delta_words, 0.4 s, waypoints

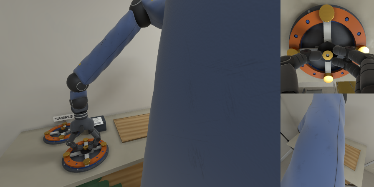R -292 450 566, 0 100 0, 94 0 33, 23, tips 0 -24 159, 15 22 160, -15 22 160. Base. Camera 491, 0 26 97, 100 1 0

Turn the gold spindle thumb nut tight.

R away 1 cw 2 close 6t500500500i500495500m500495500 B500500500
